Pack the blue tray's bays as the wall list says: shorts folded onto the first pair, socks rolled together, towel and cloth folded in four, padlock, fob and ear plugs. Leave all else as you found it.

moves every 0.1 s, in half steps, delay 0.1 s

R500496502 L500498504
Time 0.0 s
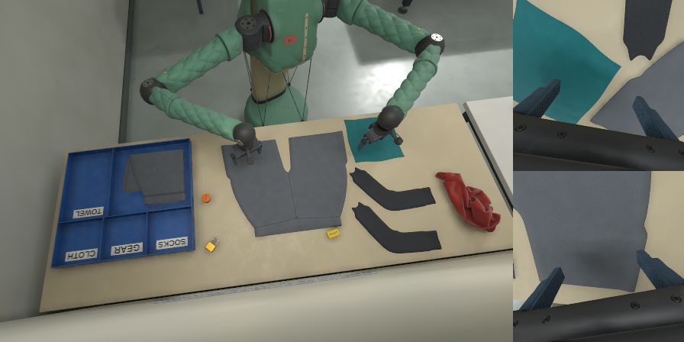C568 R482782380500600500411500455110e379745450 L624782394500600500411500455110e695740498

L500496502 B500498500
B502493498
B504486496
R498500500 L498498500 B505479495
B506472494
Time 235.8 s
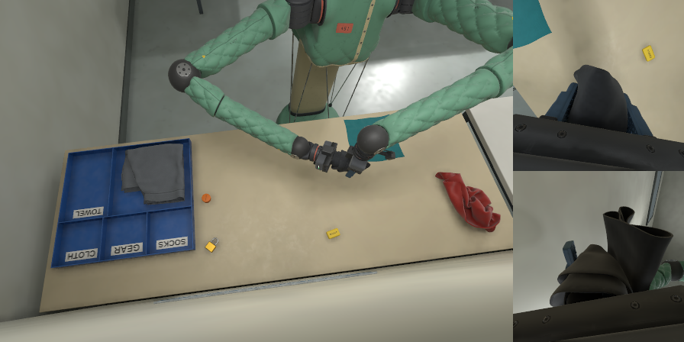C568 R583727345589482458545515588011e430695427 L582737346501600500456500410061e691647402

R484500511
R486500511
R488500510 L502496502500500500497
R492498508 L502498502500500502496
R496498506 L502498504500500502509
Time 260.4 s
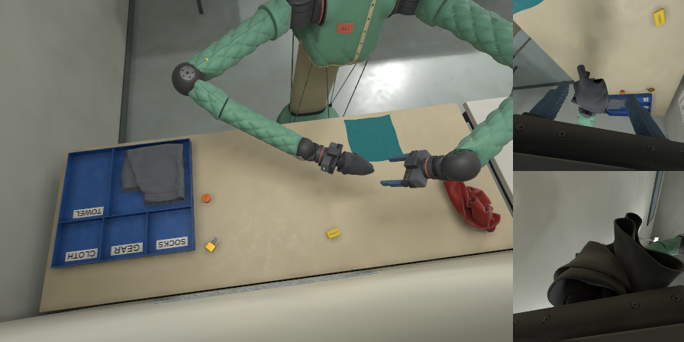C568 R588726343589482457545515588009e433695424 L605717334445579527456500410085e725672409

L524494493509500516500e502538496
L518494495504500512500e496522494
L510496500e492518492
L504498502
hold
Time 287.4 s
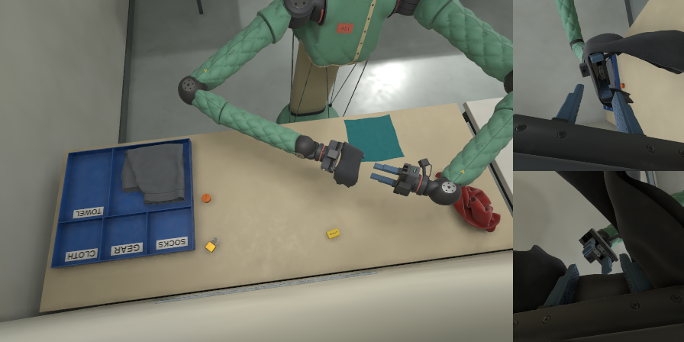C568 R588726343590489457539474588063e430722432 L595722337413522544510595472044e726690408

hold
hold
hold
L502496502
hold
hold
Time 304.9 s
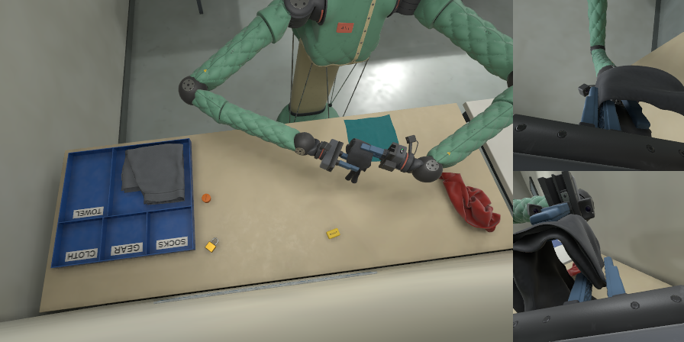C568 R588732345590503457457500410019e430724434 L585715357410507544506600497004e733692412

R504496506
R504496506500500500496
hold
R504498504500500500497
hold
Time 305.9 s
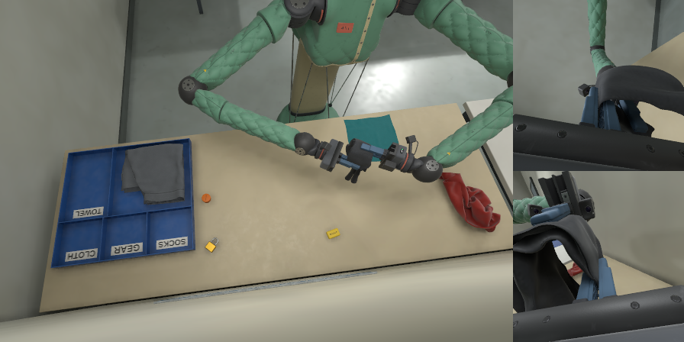C568 R588732345590503457457500410004e430723433 L585715357410507544506600497004e733692412

hold
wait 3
L504502508492500504500
L507508514484502509500
L509516520478502511500
L511520522472502513500e504536504
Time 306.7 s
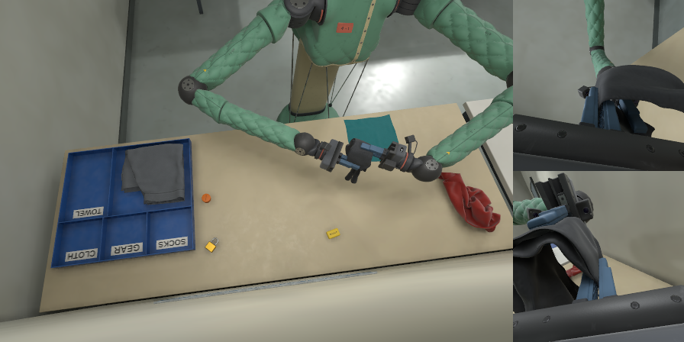C568 R588732345590503457457500410004e430723433 L586716358410507544503600491004e734694412

L513520522469502515500e506536506
L509522520469502515500e502540504
L507524516469502515500e498544502
L506524512469504515500e494546500
L504524508469504517500e492548500
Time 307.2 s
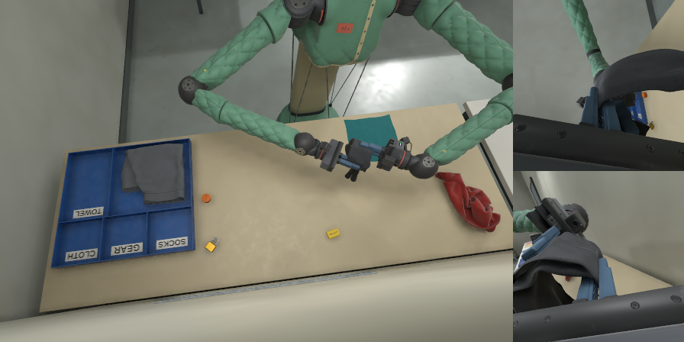C568 R588731345590503457457500410004e430723433 L588722363410507544490593464004e738703415

L502526504469502517500e490544498
L502524502469502517500e488546498
L500524502469502517500
L500526500469502515500
L498528498469502515500
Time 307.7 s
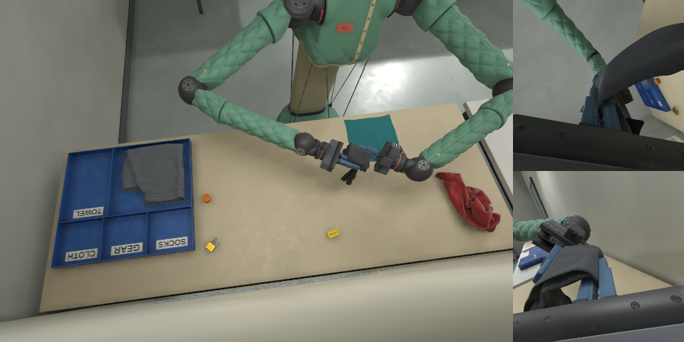C568 R588732345590503457457500410004e430723433 L588730363410506544475575439004e737714417

L498524496469502517500
L498524498469502517500
L498522498469502517500
L496520496469502517500
L496520494469502515500e478538497
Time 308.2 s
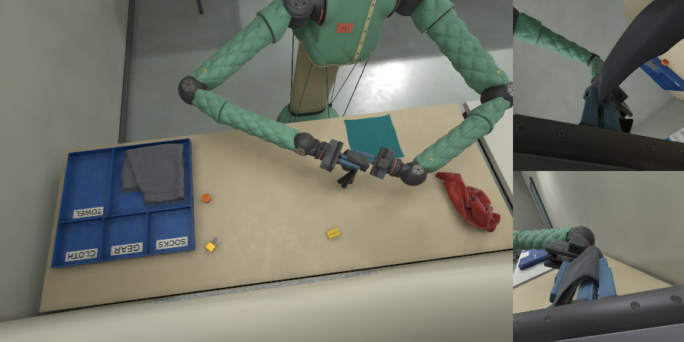C568 R588732345590503457457500410004e430723433 L587738362410505544464549421004e735726418

L496518490469500517500e476530493
L494516488469502517500e472536493
L493514486469502515500e468540493
L493514486473502515500e468536493
L493510486476500513500e472528493
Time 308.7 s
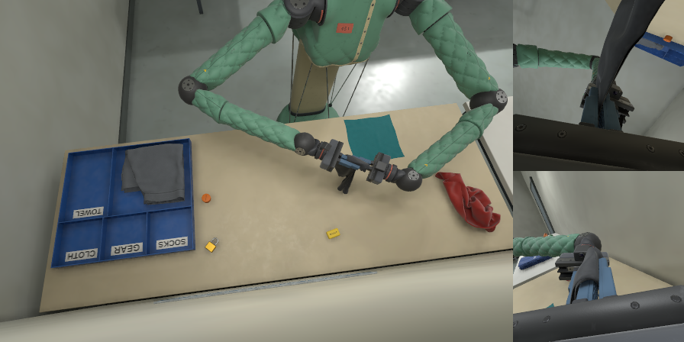C568 R588732345590503457457500410004e430723433 L585743358410505544457517411004e730735417

L496508490482500509500e474524493
L496506496486500507500e478516493
hold
L502500502498500500500
hold
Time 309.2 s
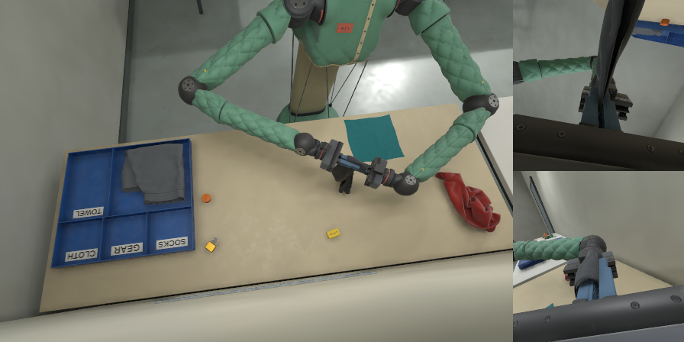C568 R588732345590503457457500410004e430723433 L583745355410503544456500410004e727739417

hold
L502502502500500498526
hold
L502500504
hold
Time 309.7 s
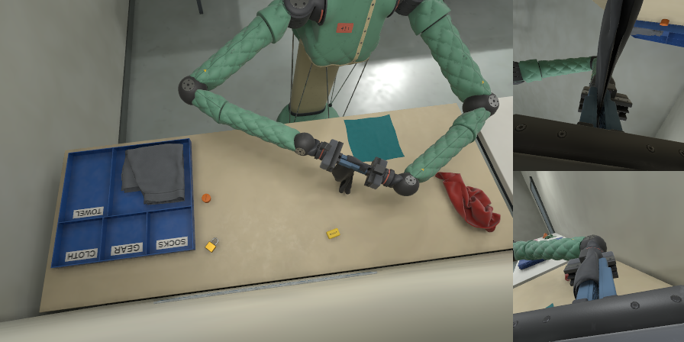C568 R588732345590503457457500410004e430723433 L583745355410504544456500410017e726739417

hold
hold
hold
hold
L522496493
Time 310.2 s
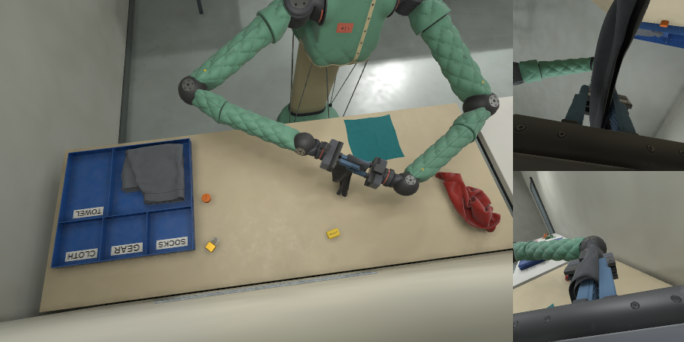C568 R588732345590503457457500410004e430723433 L583746355410504544456500410030e727739417

L541496484498500498500
L559496476
L567492470498500496500
L567490464496500490500
L557484464491500482500e503450482
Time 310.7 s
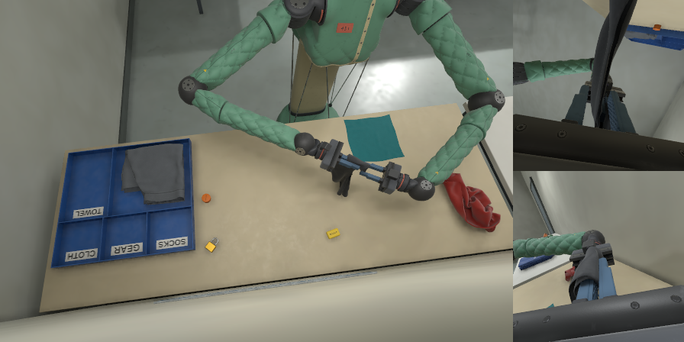C568 R588732345590503457457500410004e430723433 L597745348410508543457500410030e731737419

L549470462489500476500e503430478
L543454464487502474500
L537448467487500476500
L529448471489500478500
L519458481493500484500
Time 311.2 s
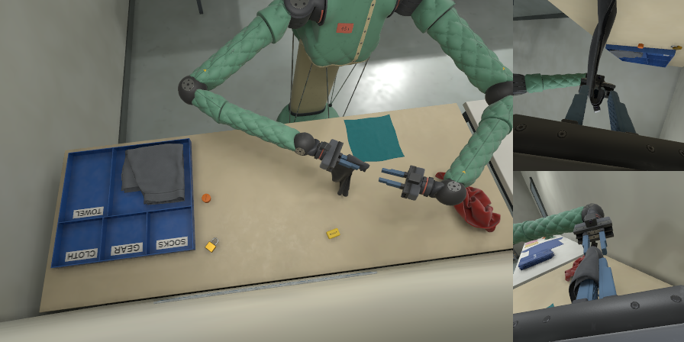C568 R588732345590503457457500410004e430723433 L609735338414530542456500410030e735719415

L512468488494500490500
L508482494496500494500
hold
hold
hold
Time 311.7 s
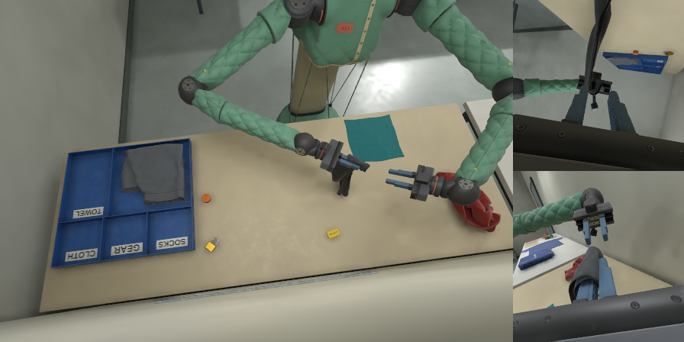C568 R588732345590503457457500410004e430723433 L611730335417538541456500410030e734710414

R504496506526502487500
R504496506551502474500
R504498504559502472500
R504498504561502472500
R506496508561502470500
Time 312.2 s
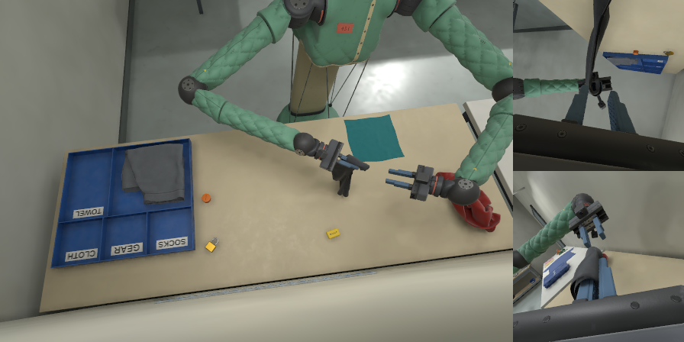C568 R588732345590503457459540418004e430723433 L611730335417538541456500410030e734710414

R508496510561502470500
R510496510561502472500
R510494508563502472500e509482482
R510494508561502470500e509470478
R510494508559502470500e509462476
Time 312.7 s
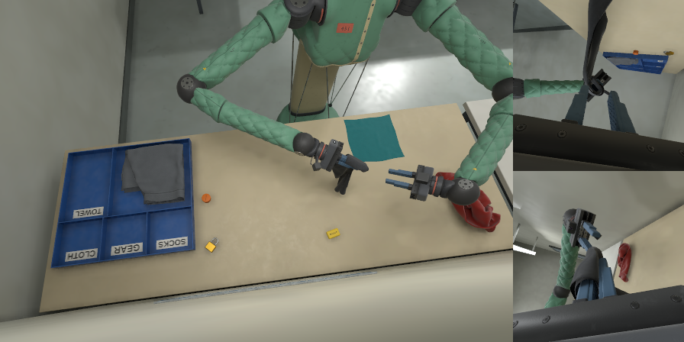C568 R588732345590503457477588458004e430720433 L611730335417538541456500410030e734710414

R508496508561502472500e511468478
R506496508561502472500e511478482
R506496508561502472500e509482484
R506496506561502472500e509484484
R506496506561502470500
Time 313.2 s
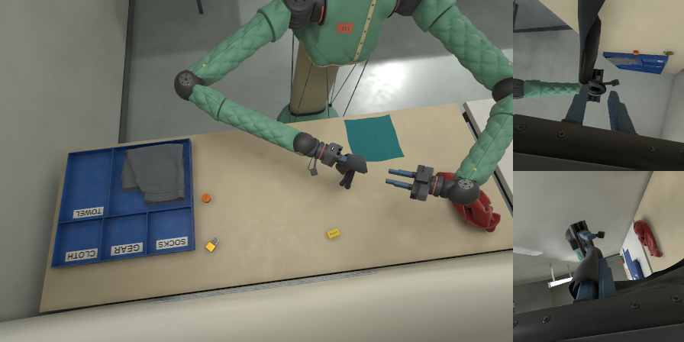C568 R588731345590503457504599515004e429712431 L611730335417538541456500410030e734710414

R508496506561502470500
R506496506561502472500
R506496506559502472500
R506496506563504470500
R506496506563502470500e508498488
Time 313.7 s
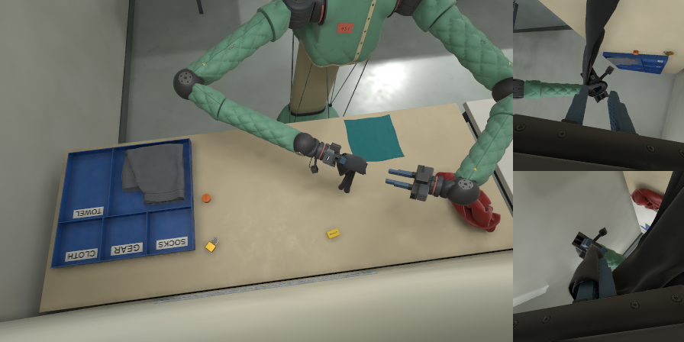C568 R588732345590502457530569566004e430710430 L611730335417538541456500410030e734710414

R504496506561502472500
R506494506559502472500
R506496506561502470500e508496488
R506496506559502472500
R506496506561502472500
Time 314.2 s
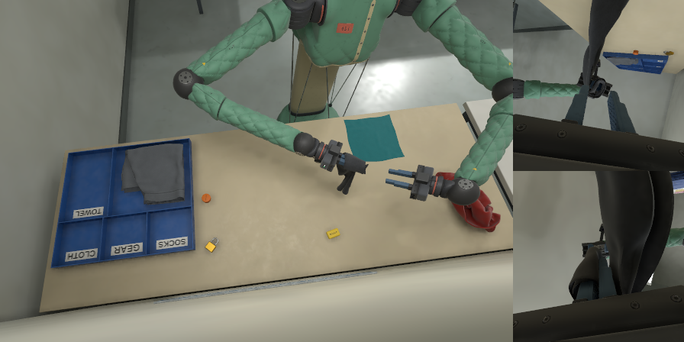C568 R588731345590502457543511590004e430709430 L611730335417538541456500410030e734710414

R506498506563502470500
R506496506561502472500
R506496506561502472500
R506496506561502472500
R506496506559502472500
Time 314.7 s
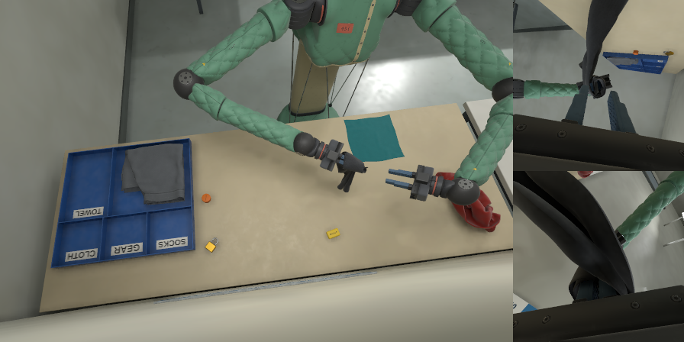C568 R588732345590502457538448577004e430709430 L611730335417538541456500410030e734710414

R506494506561504470500
R506496506561504470500e510518492
R506494506561502472500e508520494
R506494506561502472500
R506496506561502470500e510532496
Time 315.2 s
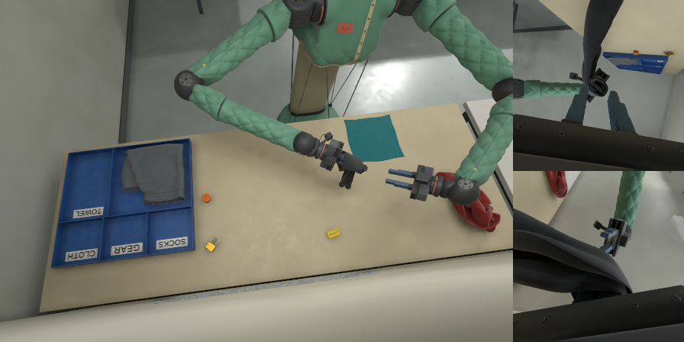C568 R588731345590502456518407532004e429712431 L611730335417538541456500410030e734710414

R508496508557502472500e510550500
R508496508535502483500e508544500
Re510524494
Re512520492
R508494506e510524494
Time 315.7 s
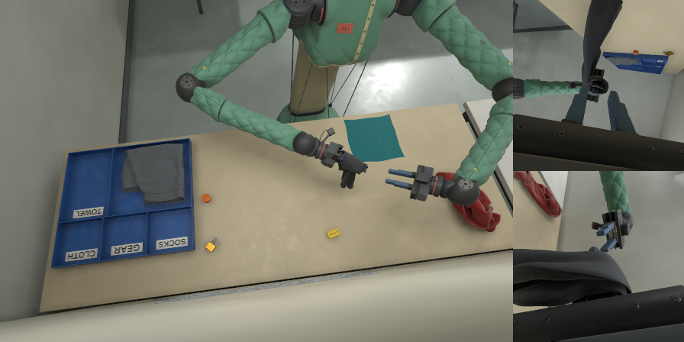C568 R588732345590502456502400499004e430717432 L611730335417538541456500410030e734710414

Re510522494
Re508518494
R506496506502500500500e510516492
Re508520494
Re510522494
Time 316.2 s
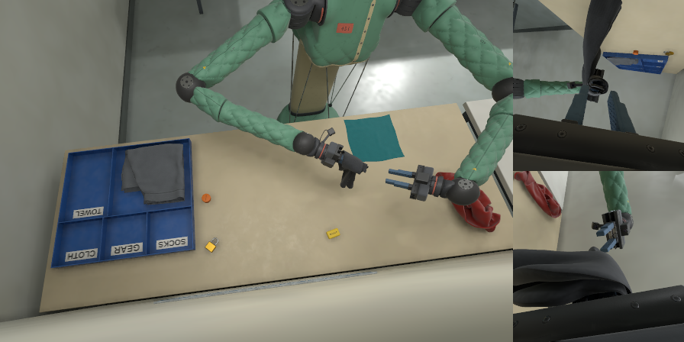C568 R588732345590502456502400499004e430717432 L611730335417538541456500410030e734710414

Re510522494
Re512520492
Re510518492
Re512520492
Re510520494
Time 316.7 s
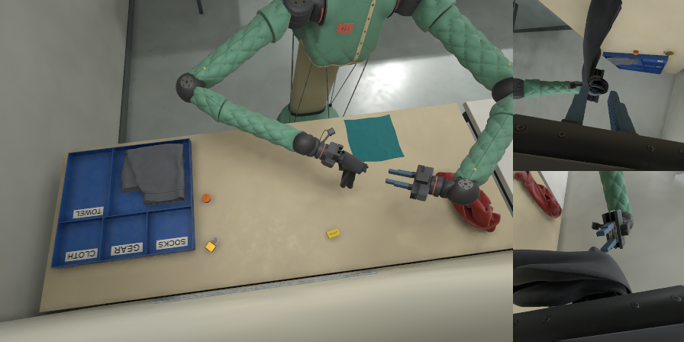C568 R588732345590502456502400499004e430717432 L611730335417538541456500410030e734711414

Re508518494
hold
R506496506
R506496506502500500500
R506496504504502498500
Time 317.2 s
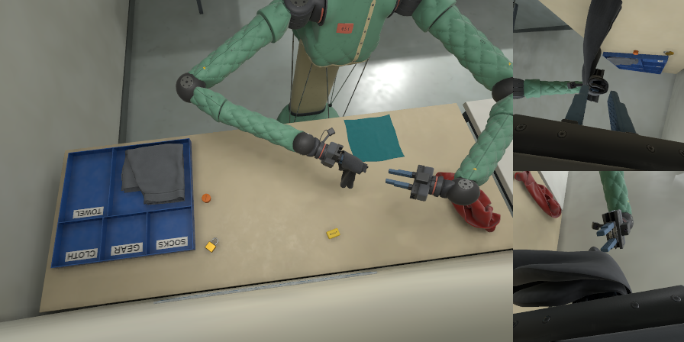C568 R588732345590502456502400498004e430717432 L611730335417538541456500410030e734710414

R506498504506502498500e510518492
R506498506508500498500e510528496
R504500506508500496500e510526496
R502498504510502496500e510524496
R504500504514502495500
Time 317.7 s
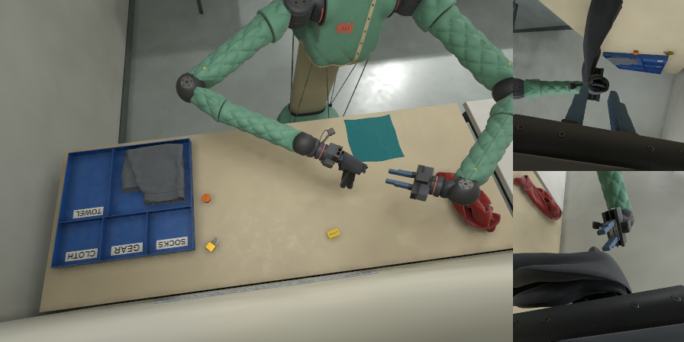C568 R588733345590502455499400492004e430717432 L611730335417538541456500410030e734710414

R506500506516500493500
R506500506520500491500e512526494
R504500506524502489500e508522496
R504498506526502489500
R506498506530500487500
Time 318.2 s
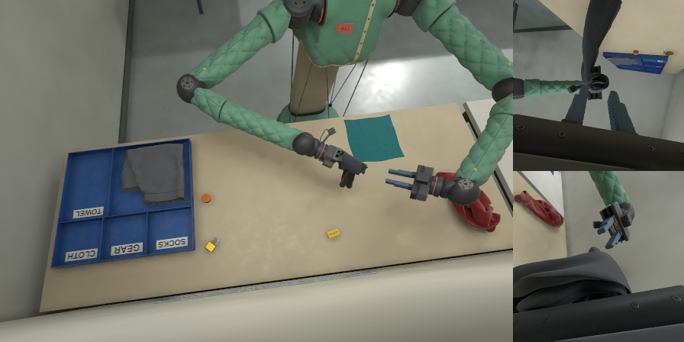C568 R588734346589504455491404473004e430719432 L611730335417538541456500410030e734710414

R506498506533500485500
R504498506537500485500
R504498508539500483500
R504498508543500480500
R504498506547500478500
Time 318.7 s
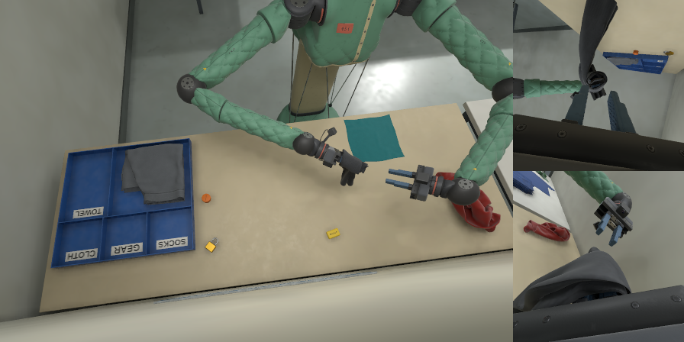C568 R589734347590505457477422442004e430719432 L611730335417538541456500410030e734710414

R504496506551500478500
R504496506551500476500
R504496506551498476500e508508492
R504498506553498476500
R504494506561500474500
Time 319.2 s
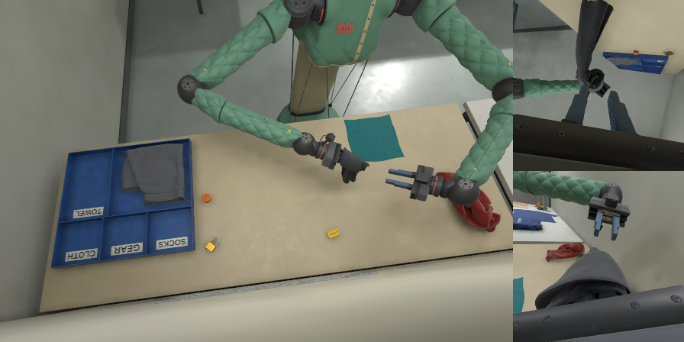C568 R589734347591506460465461415004e430721432 L611730335417538541456500410030e734710414

R504494506559500474500e506492488
R502496506549500476500
R502494504545502478500e508492488
R502494504543502480500
R502494504543502482500
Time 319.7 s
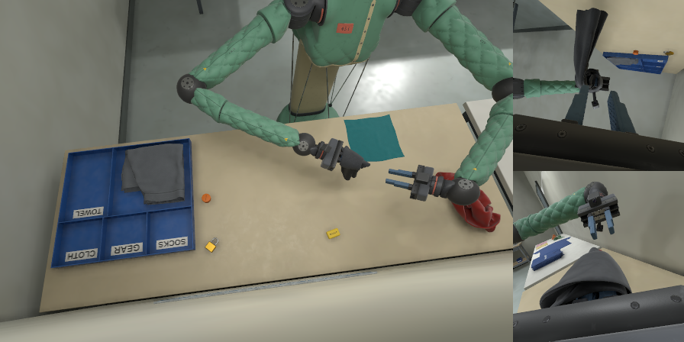C568 R590734348592504462461514409004e430719432 L611730335417538541456500410030e734710414

R504494504537502483500
R504492502531502485500e509486484
R502494502528502487500
R502494502524502489500
R502494504520502489500e509488486
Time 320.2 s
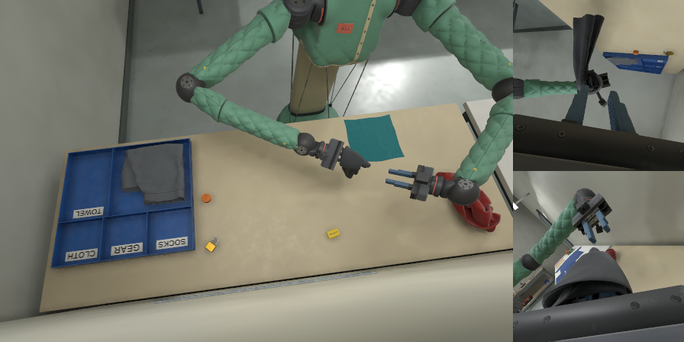C568 R590733348592503461464548420004e430717431 L611730335417538541456500410030e734711414

R502492502516502491500
R502494502514502493500
R504496502512502496500
R504496502510502496500e509494486
R504494504506502496500
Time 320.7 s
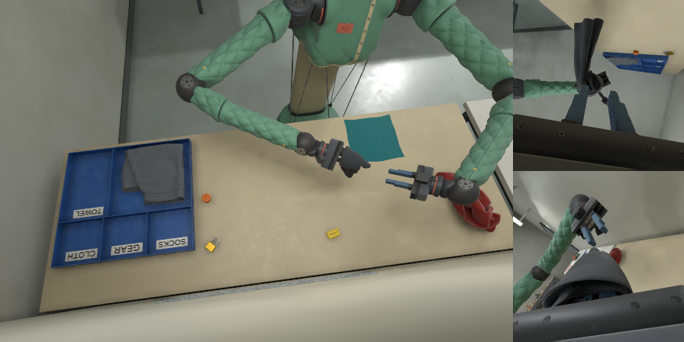C568 R589732347592503460467561428004e430717432 L611730335417538541456500410030e734710414

R504494504504502498500e509490486
R506496504504502498500e509488484
R506496504e507490486
Re509494486
Re509492486
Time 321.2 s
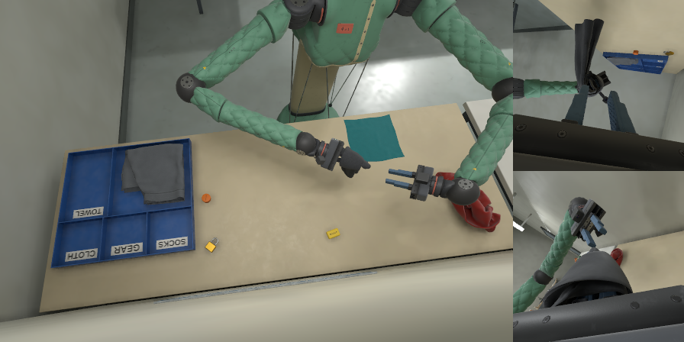C568 R589732347591502459467564430004e430717431 L611730335417538541456500410030e734711414

Re509492486
Re509492486
Re509492486
Re509492486
Re506492488
hold
R506496506504500498500
R506496506522500489500
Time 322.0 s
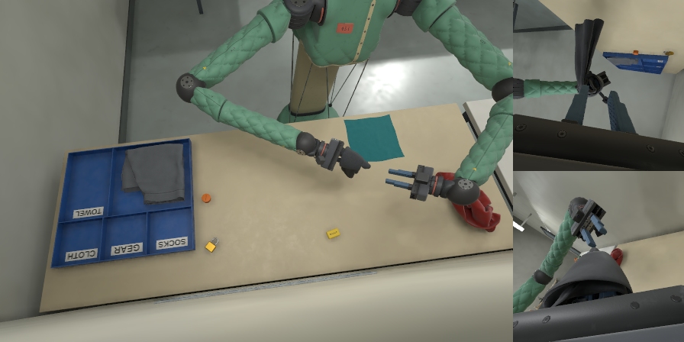C568 R589732347591502459467564430004e430717432 L611730335417538541456500410030e734711414

R506496506541500482500
R506498506549502478500
R506496506551502478500
R504498506551502478500
R504496506551502478500e511466480
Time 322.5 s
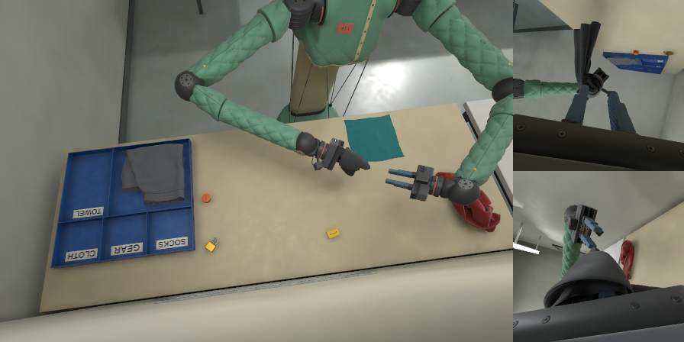C568 R589732347591502459479588458004e430712430 L611730335417538541456500410030e734711414

R506496506549502478500
R506494504549502478500
R506498506551500476500
R506498506551500478500
R504496504551502478500
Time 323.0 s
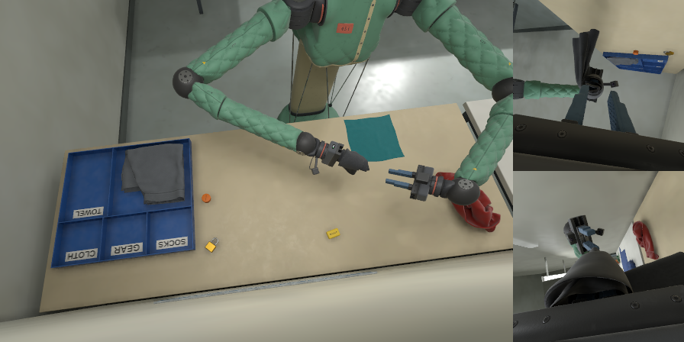C568 R589732347591502459500600506004e430706429 L611730335417538541456500410030e734710414

R504496504551502478500
R504496506551502476500
R506496506551502476500e511486484
R504498504549502478500
R504496504549502478500
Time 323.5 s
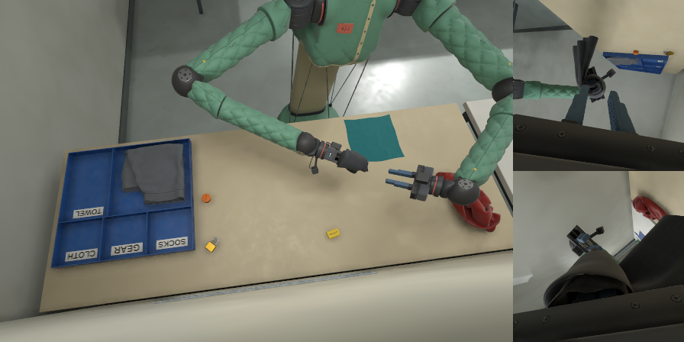C568 R589732347591502459521583552004e430703428 L611730335417538541456500410030e734710414

R504496504551502478500
R504496504551502478500e513488484
R504496506551502476500
R504496506549502476500
R504498504551500478500e509488486
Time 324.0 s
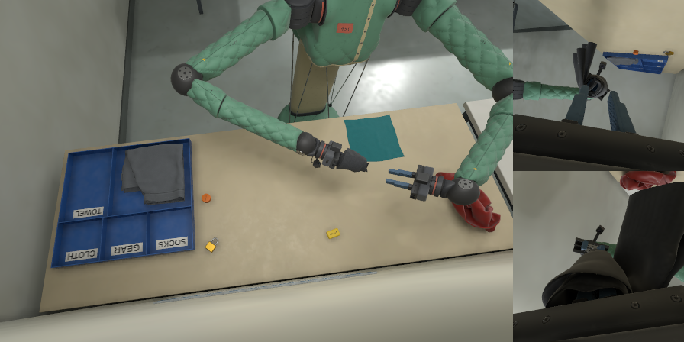C568 R589732347591502459536543583004e430700427 L611730335417538541456500410030e734710414

R504496504547500480500
R506496504530502487500
hold
hold
hold
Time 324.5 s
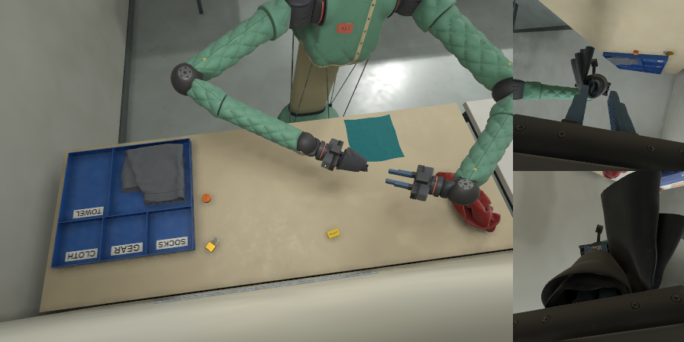C568 R589732347591502459541509591004e431699427 L611730335417538541456500410030e734710414

hold
hold
R502498504
hold
hold
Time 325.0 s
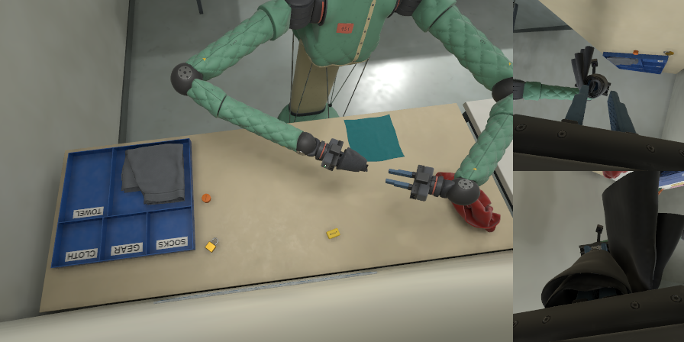C568 R589732347591502459541509591004e431699427 L611730335417538541456500410030e734710414

hold
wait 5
L496494508498500494540
L490488512493500486540
L485484515489500480540
L481484517487498474540
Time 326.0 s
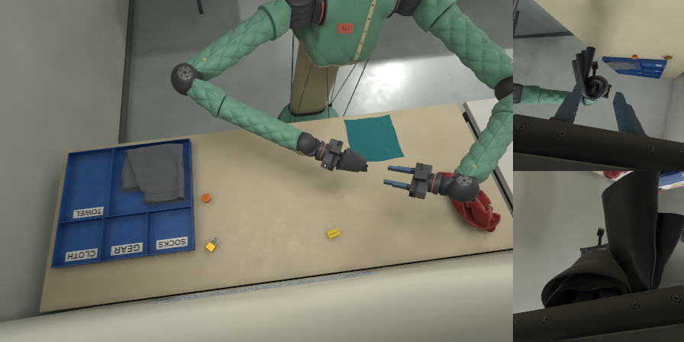C568 R589732347591502459541509591004e431699427 L609729336420545539456500410058e734707413

L479486517487498470519
L481490517487500470500
R504496504 L481492515485500471500
L481494515485498471500
L485496515485498471500e465440481
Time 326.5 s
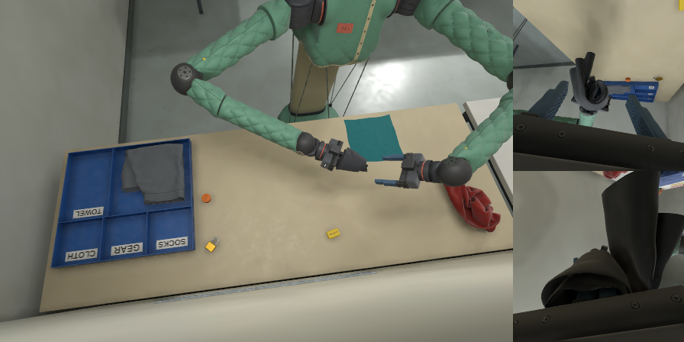C568 R589732347591502459541509591004e431699427 L603727340435569531457501410088e732691411

Re513492486 L485496515485500471500e461438481
L484496513487500470500
L484498513487498470500
L486502511485498471500
L486500511485500471500
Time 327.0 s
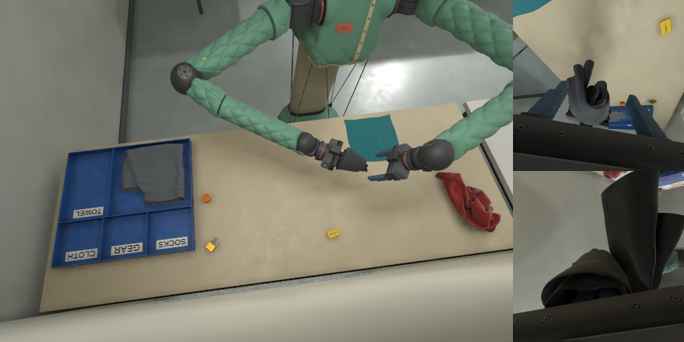C568 R589732347591502459541509591004e431698427 L598727343457588520459501409088e725674408

L488506510487500470500
L488514508487500470500
L488528508487500470500
L488536508487500470500e437470480
L492538506487500474500
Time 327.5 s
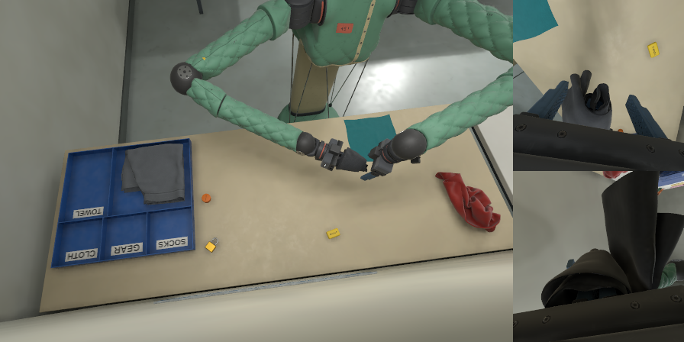C568 R589732347591502459541509591004e431698427 L594733345484598508459501409088e713661405

L494534504489500478500
L498528506491500482500
L498518506494500488500
L500506504496500494500
hold
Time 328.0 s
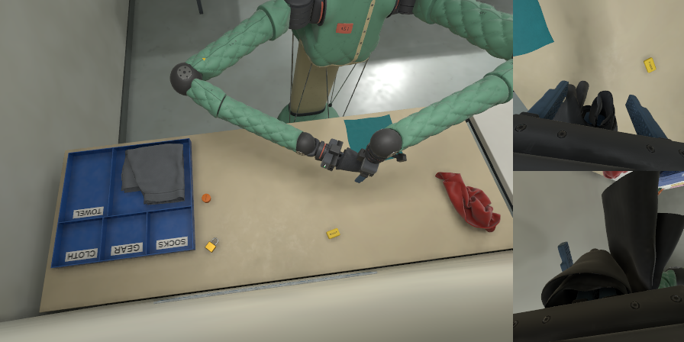C568 R589732347591502459541509591004e431698427 L592741345500600500459500409088e703655402

hold
L502498502
hold
L500500502
hold
hold
